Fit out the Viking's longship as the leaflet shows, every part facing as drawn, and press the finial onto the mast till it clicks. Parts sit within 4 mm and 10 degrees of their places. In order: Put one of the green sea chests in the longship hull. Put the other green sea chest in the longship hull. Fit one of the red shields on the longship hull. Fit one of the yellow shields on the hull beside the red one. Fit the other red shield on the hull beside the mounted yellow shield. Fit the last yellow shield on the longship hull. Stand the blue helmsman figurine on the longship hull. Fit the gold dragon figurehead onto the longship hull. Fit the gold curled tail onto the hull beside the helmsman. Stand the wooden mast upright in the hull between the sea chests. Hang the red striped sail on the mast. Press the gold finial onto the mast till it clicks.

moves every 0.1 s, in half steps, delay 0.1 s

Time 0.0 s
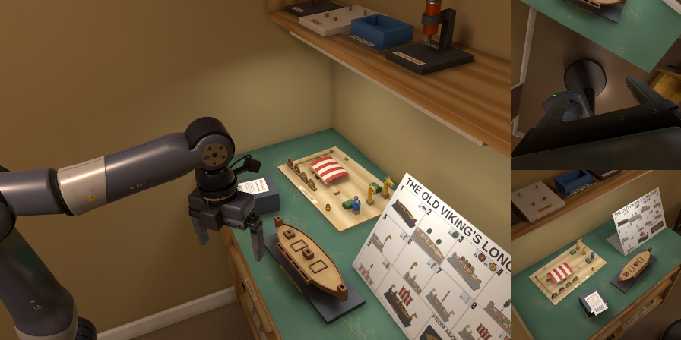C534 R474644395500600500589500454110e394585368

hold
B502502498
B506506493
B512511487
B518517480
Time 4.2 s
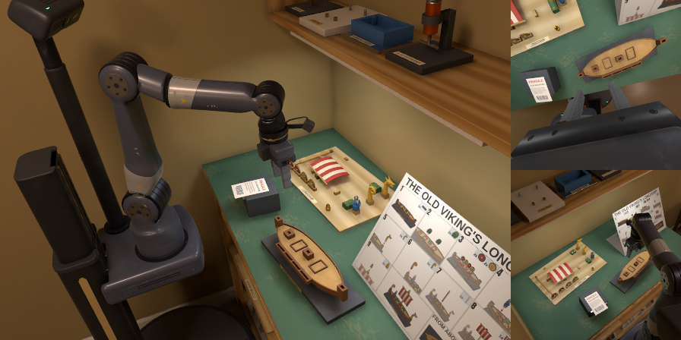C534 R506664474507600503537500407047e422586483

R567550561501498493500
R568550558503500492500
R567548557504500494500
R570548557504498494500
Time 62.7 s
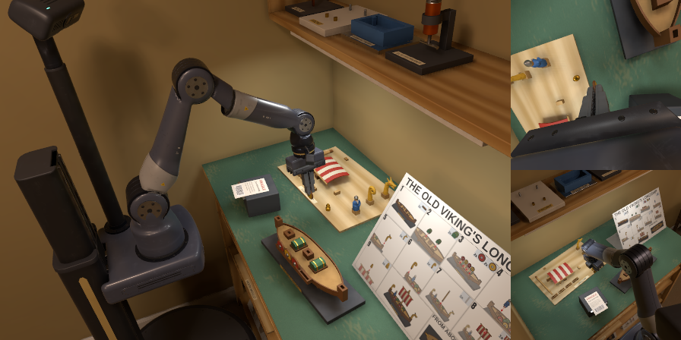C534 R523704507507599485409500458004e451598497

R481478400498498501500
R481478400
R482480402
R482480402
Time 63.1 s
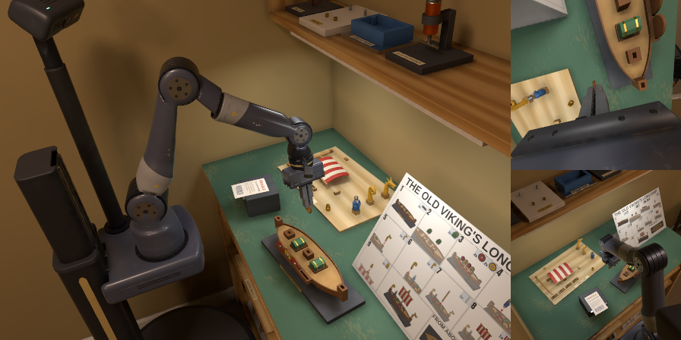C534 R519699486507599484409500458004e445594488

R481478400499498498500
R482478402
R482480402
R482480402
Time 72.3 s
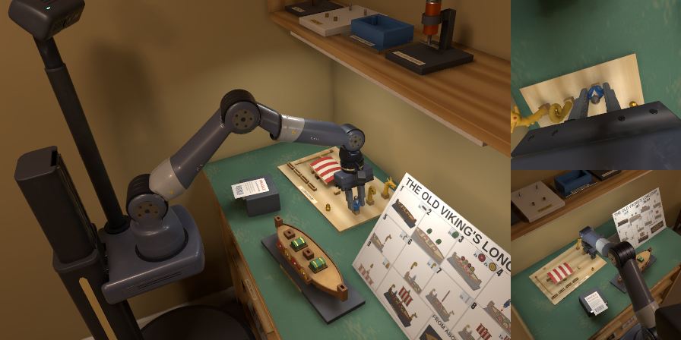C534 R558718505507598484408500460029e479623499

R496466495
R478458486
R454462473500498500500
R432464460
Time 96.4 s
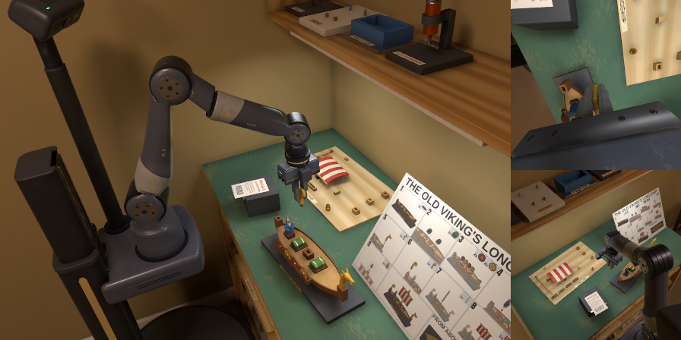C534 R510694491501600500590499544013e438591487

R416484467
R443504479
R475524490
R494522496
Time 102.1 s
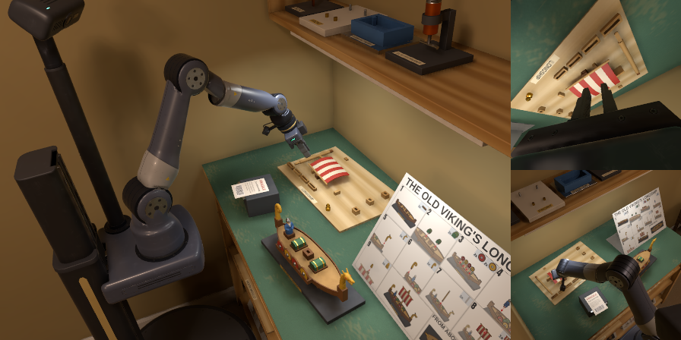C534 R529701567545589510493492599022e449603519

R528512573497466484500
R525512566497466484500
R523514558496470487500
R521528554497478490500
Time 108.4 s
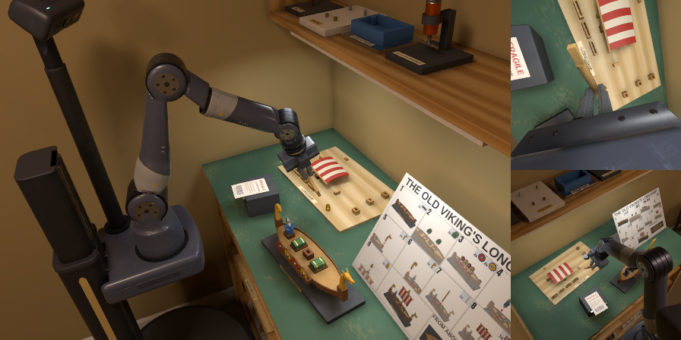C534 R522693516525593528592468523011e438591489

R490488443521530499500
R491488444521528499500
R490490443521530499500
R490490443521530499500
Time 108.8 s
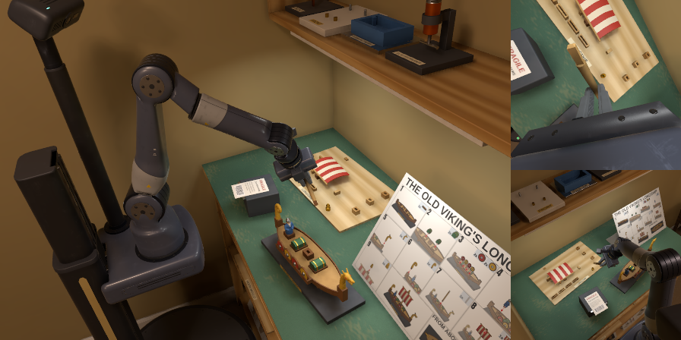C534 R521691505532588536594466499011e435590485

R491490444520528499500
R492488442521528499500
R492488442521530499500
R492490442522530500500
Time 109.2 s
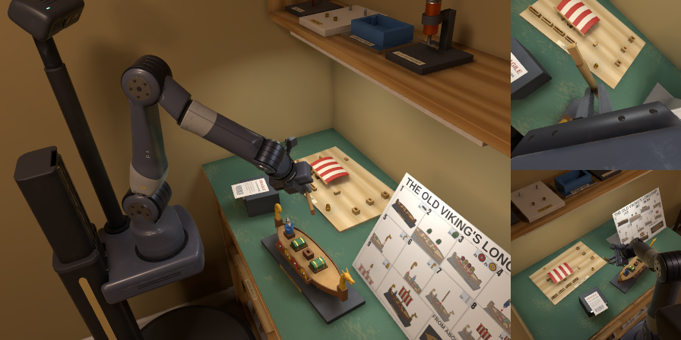C534 R519688491543580542590468470011e430588480

R491490444522530500500
R491488444521530499500
R492488442521530499500
R492490442521528499500
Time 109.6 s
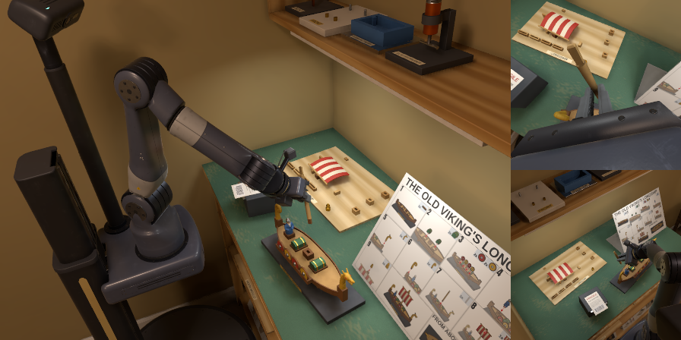C534 R518685478553572545580475445011e428588476

R492490442521528499500
R492488442520530499500
R493488439520530499500
R493490439521530499500
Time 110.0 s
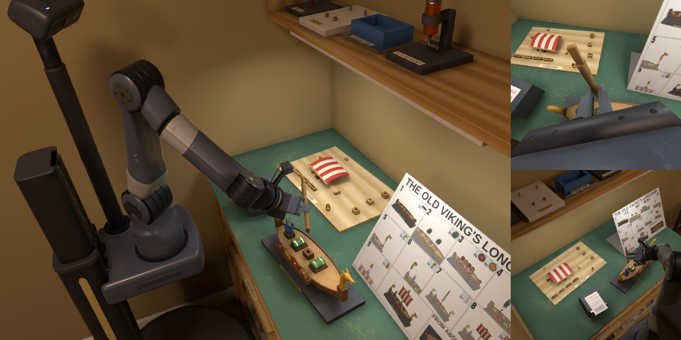C534 R516683465563565543566485426011e426588472

R492490442521528499500
R493492448521528499500
R494498456520528499500
R496514469512518501500
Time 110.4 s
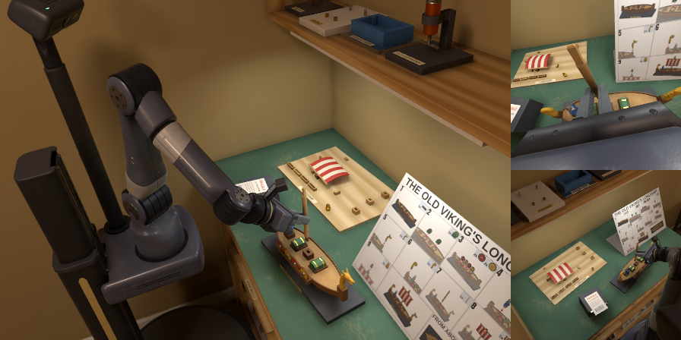C534 R515682453572558538548498412011e426589469

R496528482504506500500
R498522492
hold
hold
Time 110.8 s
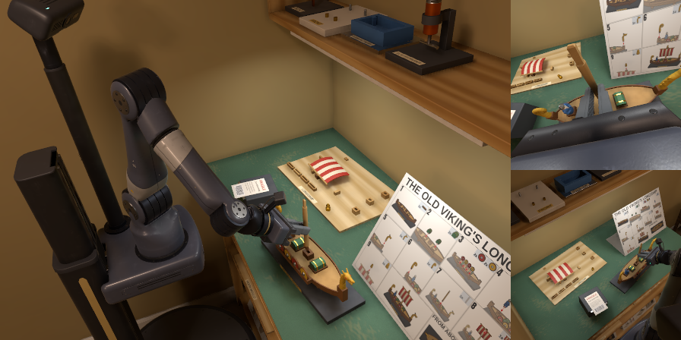C534 R515686450573557538546500411011e429590465

hold
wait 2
R500502504
hold
hold
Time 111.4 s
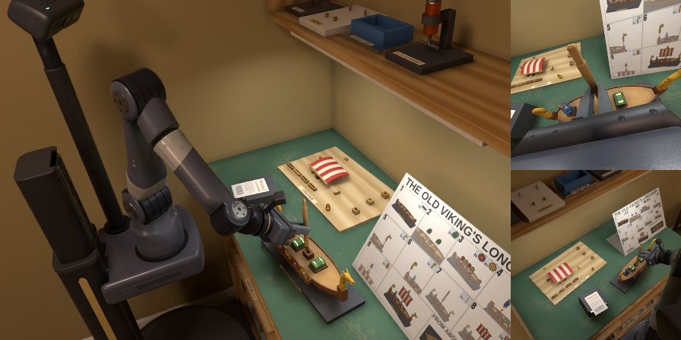C534 R515686451573557538546500411011e429590466

hold
R502506499
R504512498
R502514499
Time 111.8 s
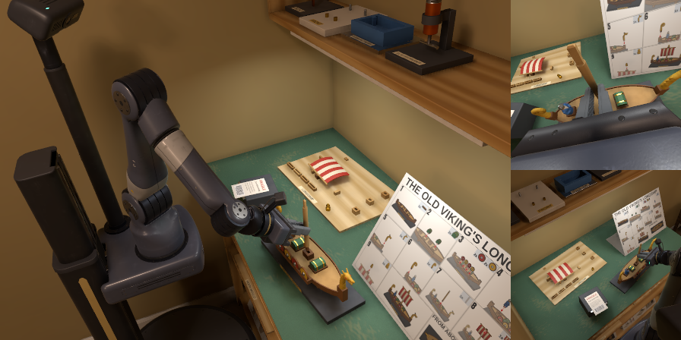C534 R515687451573557538546500411011e429590465

R500510500499498498500
R498506501
R500504500500500500500
hold
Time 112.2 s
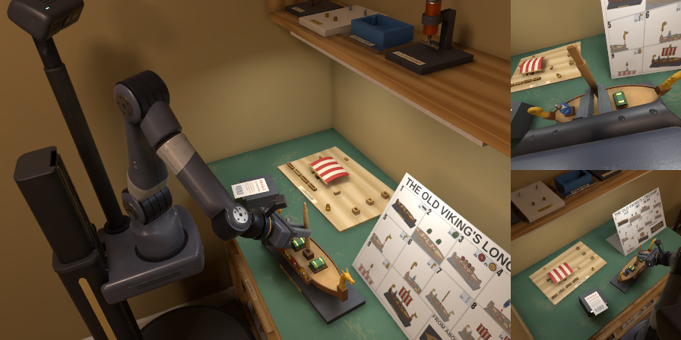C534 R515688451573556538547500411011e431591464

hold
hold
R502502499
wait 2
R501502502
R500502504
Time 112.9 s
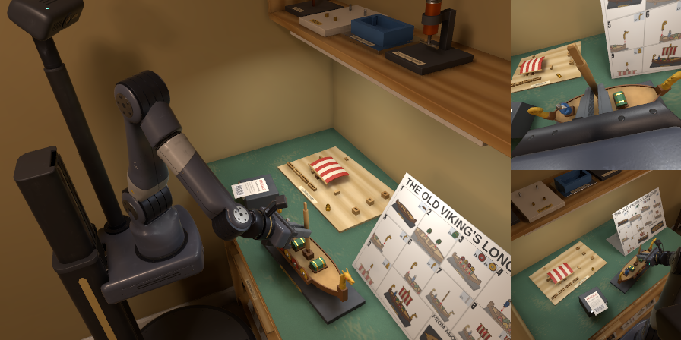C534 R515688451573556539547500412011e431591464

hold
R497502504
R496502502
R497502499
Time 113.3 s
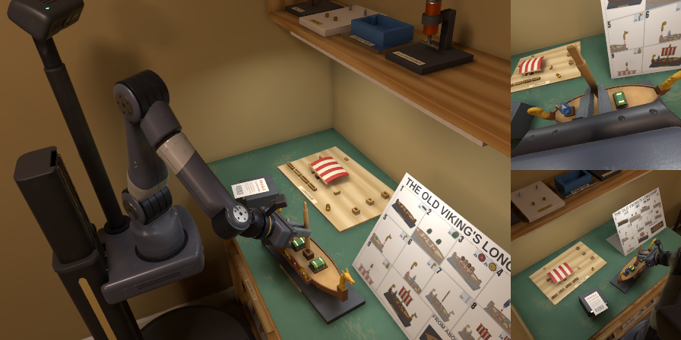C534 R515688451573556538546499411011e430591464

R499504498
R500504500
hold
hold
R500494500
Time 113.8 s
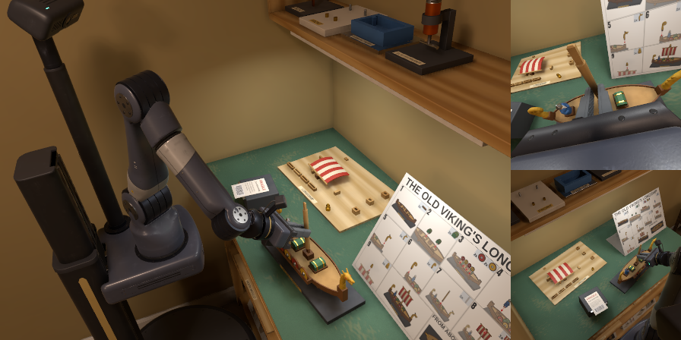C534 R515688451573556538547500411011e431591464

R500486500
R500486500
hold
hold
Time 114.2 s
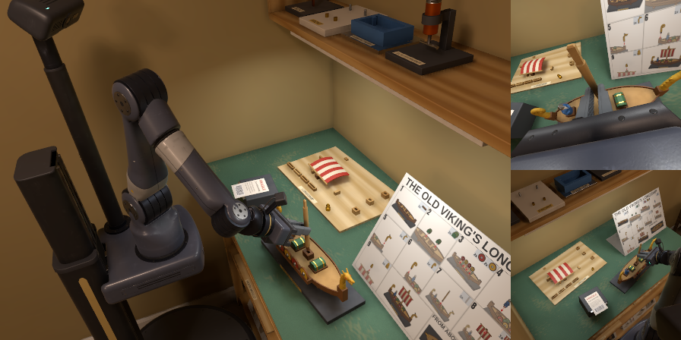C534 R515686451573557538546500411011e429590465

hold
R499504503
R499510503501500502500
R500512500
R500510500
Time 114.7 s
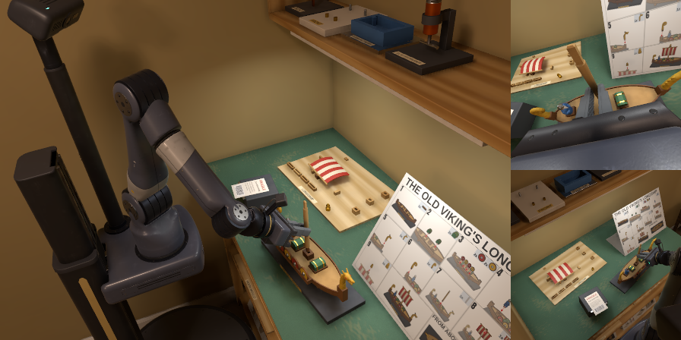C534 R515688451573557538547500411011e430591464

R500506500
hold
hold
R499504498
R501504497
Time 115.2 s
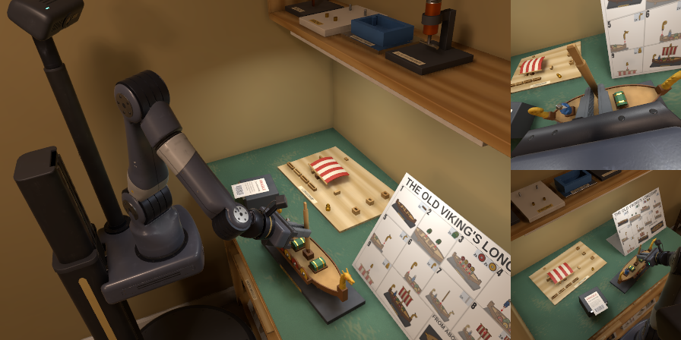C534 R515688451573556539547500412011e431591464

hold
hold
R502502499
R501502502
R500502504
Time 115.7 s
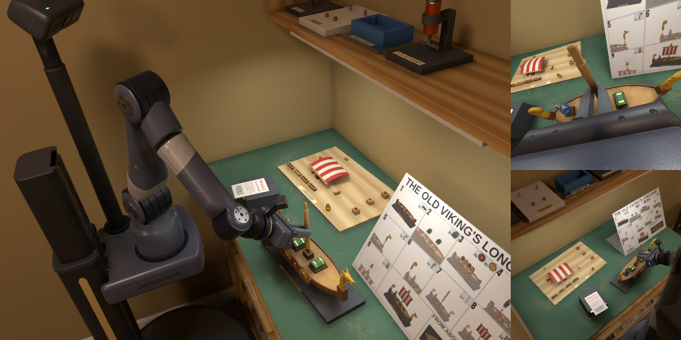C534 R516688451573557539547501412011e431591464

hold
R498502505
R495502504
hold
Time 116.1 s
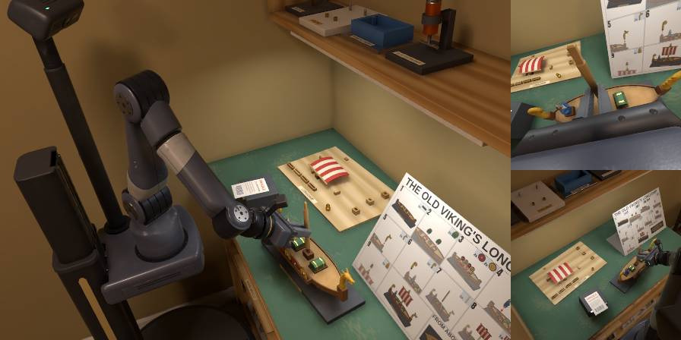C534 R515688451573557538546500411011e430591464

R497502499
hold
R496504497
R499504498
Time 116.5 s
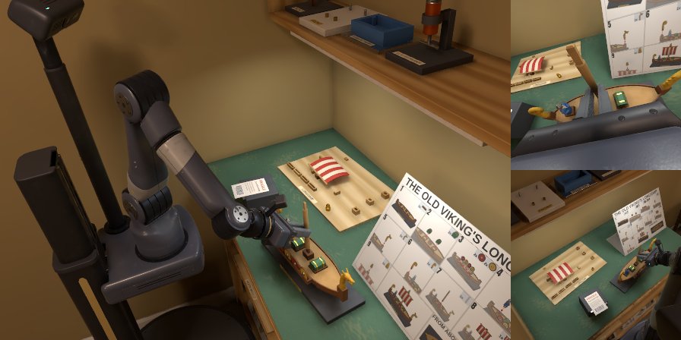C534 R515688451573556538547500411011e431591464

R500504500
R501504502
hold
hold
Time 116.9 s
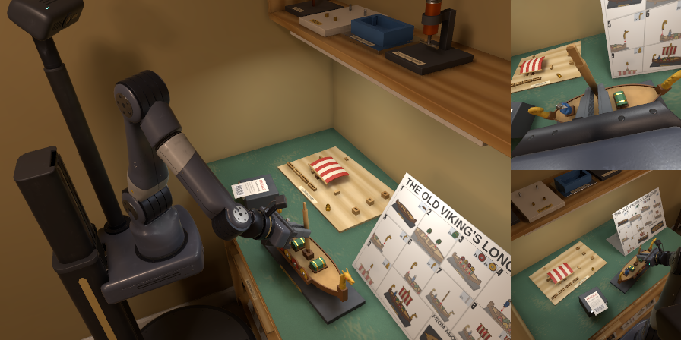C534 R515688451573557539547500412011e431591464

R500494500
R500486500
R500486500
hold
R500498500
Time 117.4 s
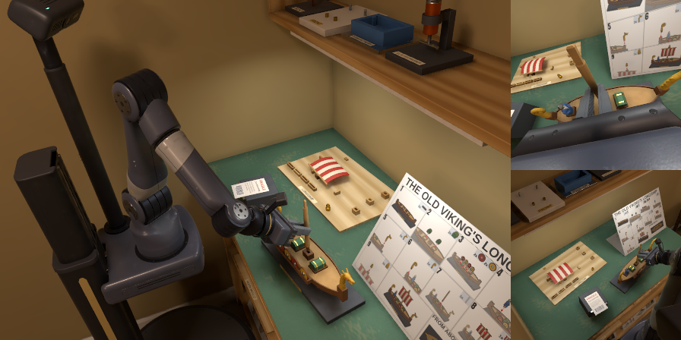C534 R515686451573557538546500411011e429590465

hold
hold
R499506503
R499512503
R500512500
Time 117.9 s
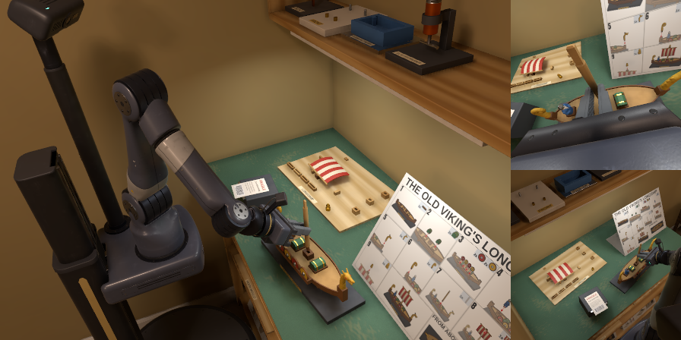C534 R515687451573557538547500411011e430590465

R500510500
hold
hold
R500504500499500503500
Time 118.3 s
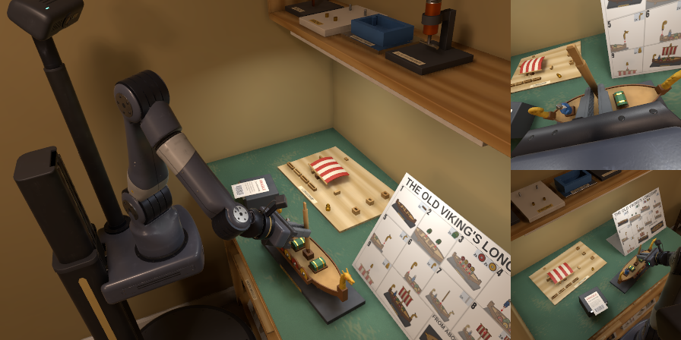C534 R515688451573557538546500411011e431591464

hold
hold
R500504500
R501504497
R503504496
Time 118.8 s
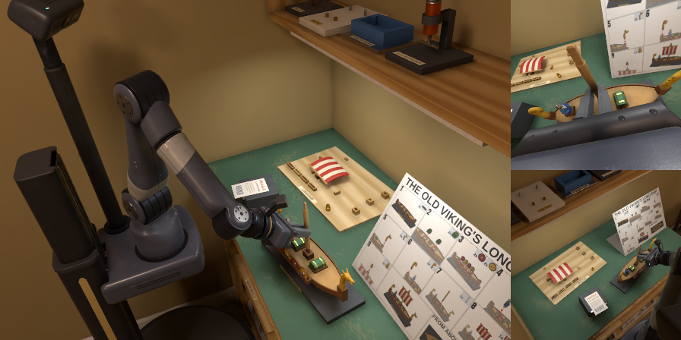C534 R515688451573557539547500412011e431591464

hold
hold
R501502502
R502502504
R500502504
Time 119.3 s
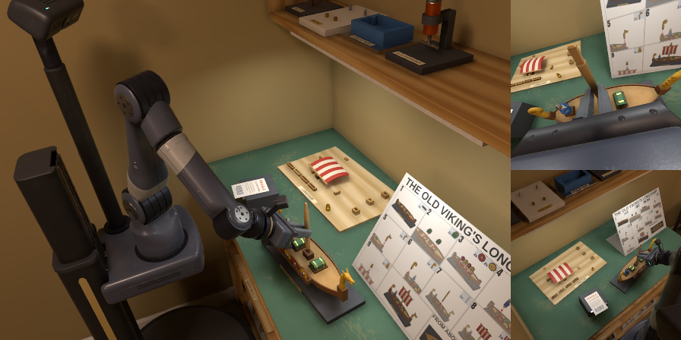C534 R516688451572557539547501412011e431591464

R498502505
R498502505
R495502504
hold
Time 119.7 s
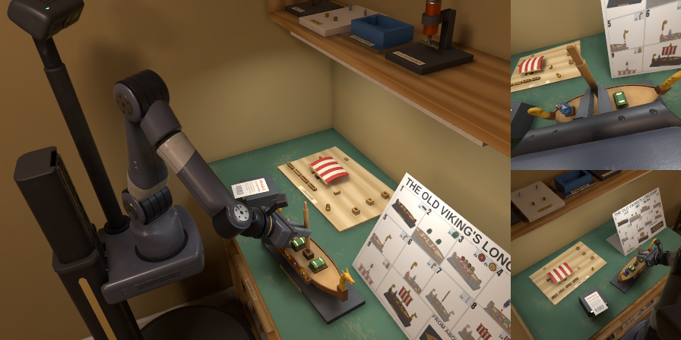C534 R515688451573557538546500411011e430591464

R496502502
R496504500
R496504497
hold
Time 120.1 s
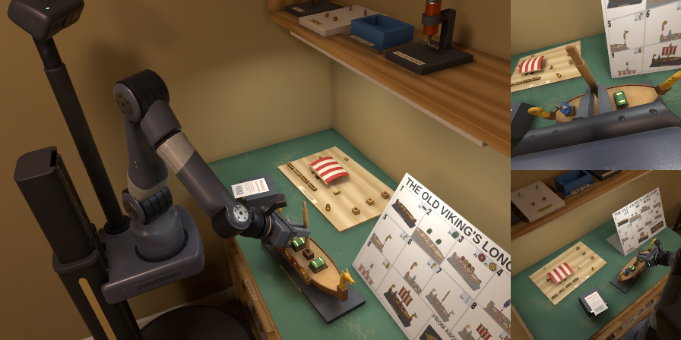C534 R515688451573557538546500411011e430591464

R500504500
R503504501
hold
hold
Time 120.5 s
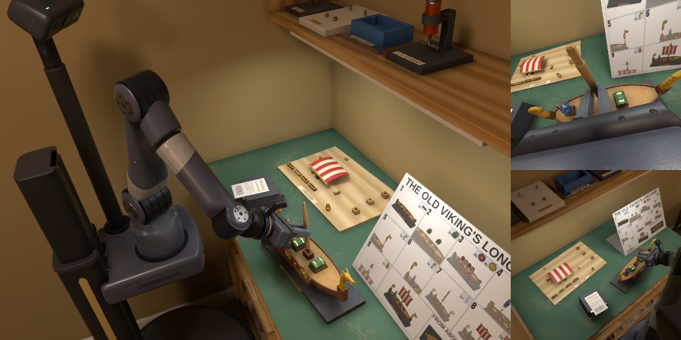C534 R515688451572557538547500412011e431591464

hold
R500494500
R500486500
R501486502
hold
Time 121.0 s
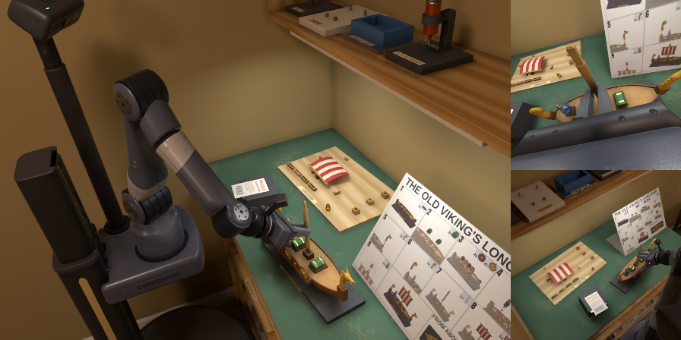C534 R515687451572558538546500411011e429590465

R500498500
hold
R498500501
R498506501
R500512500
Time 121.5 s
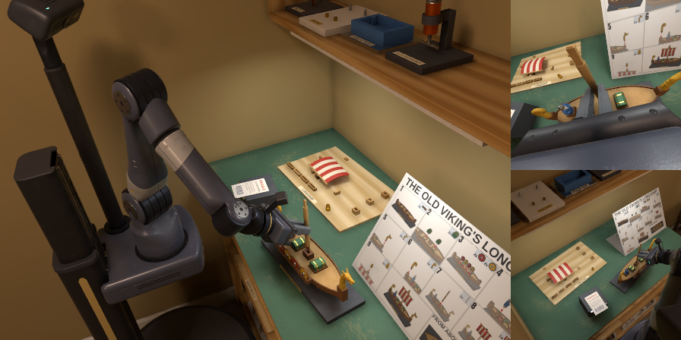C534 R515686451572558538547500411011e429590465

R499514498
R500510500
hold
hold
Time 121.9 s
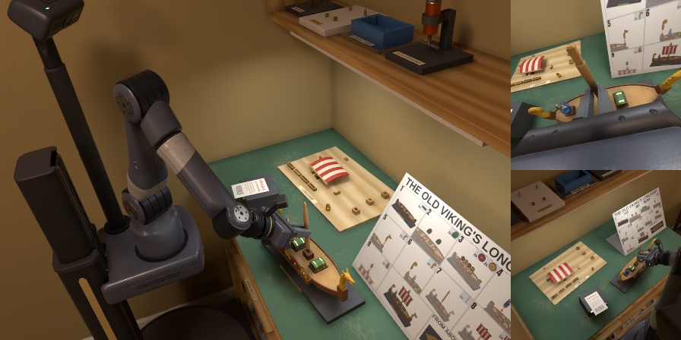C534 R515688451573557538547500411011e431591464

R500504500500496500500
R500504500500492500500
R500502500501486502500
R501500502500482500500
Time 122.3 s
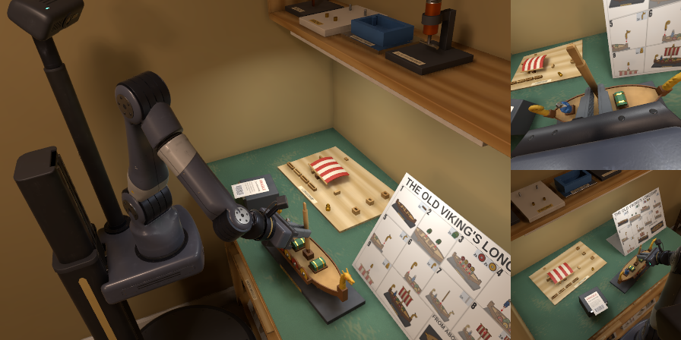C534 R515688451570557543552501414011e432592462

R501500502500484500500
R500500500500488500500
R500502500
R500506500
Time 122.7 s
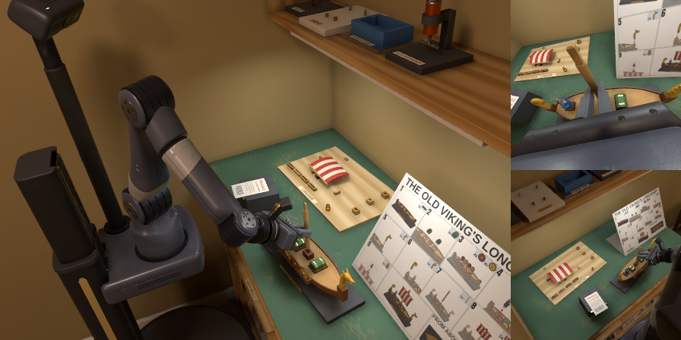C534 R515689451566557549559501420011e434593460

hold
hold
hold
R498508501
R498516501
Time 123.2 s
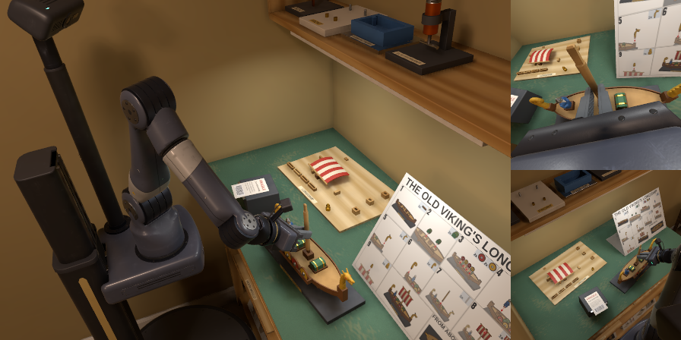C534 R515690451566557549559501419011e435594459

R500514500
R500506500500500500510
hold
hold
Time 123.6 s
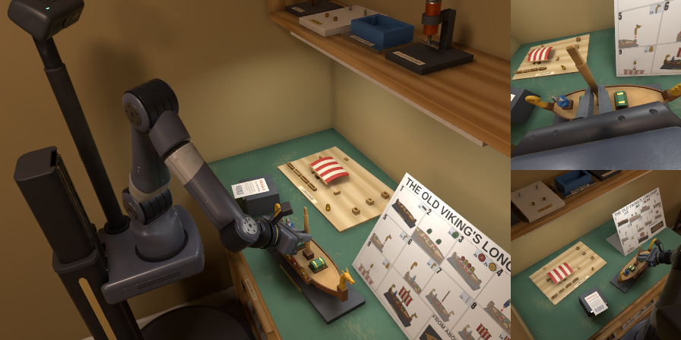C534 R515692451566557549559501419020e436594458

hold
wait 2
R488488493
R473474484
R461460483
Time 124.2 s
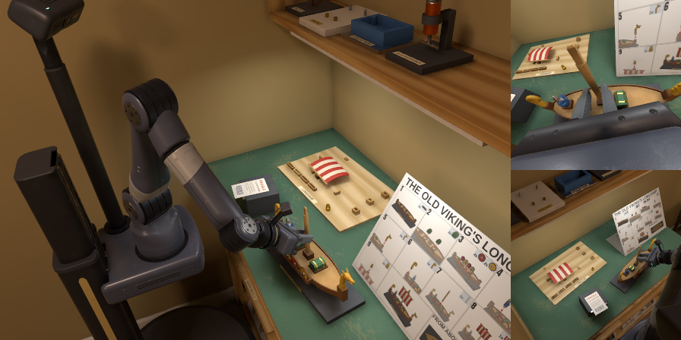C534 R514691450566557549559501419021e435594458

R456452492500498500540
R460460524496494502540
R470476552490490503540
R480492565482484504540
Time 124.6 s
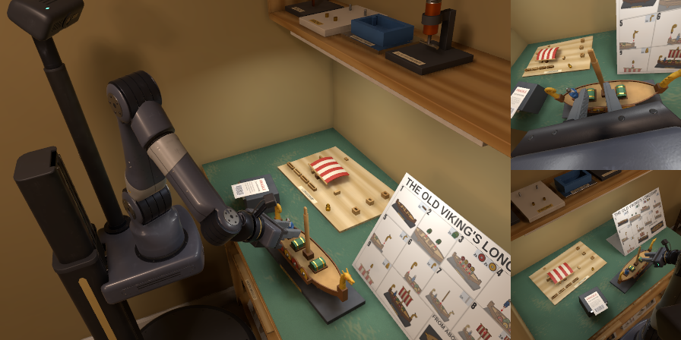C534 R506682449565558549561500420035e426590464

R486506564477480507540
R493514568476476509540
R493516577474476510540
R495516582475476508539
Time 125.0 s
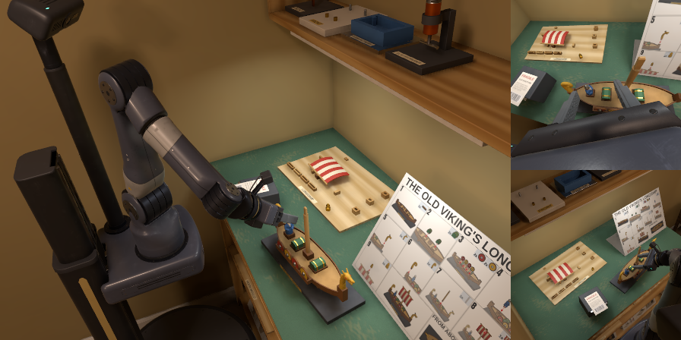C534 R502683466553570547573490433076e419586477

R496518584475476508500
R499520585475476508500
R501518586475476508500
R508518585475476508500
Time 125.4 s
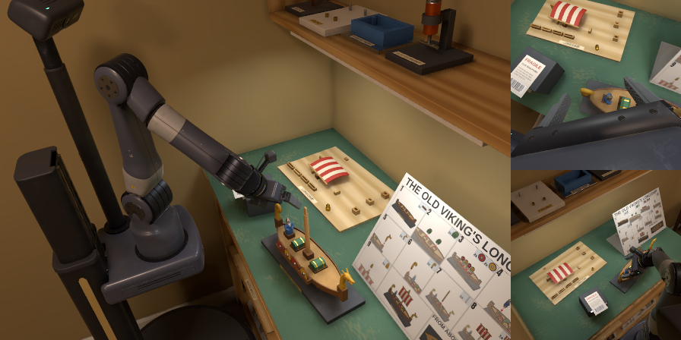C534 R501687482543580542583483447107e416586481

R512518585475476508500
R517518587476476509500
R523516584476476509500
R527518589475476508500
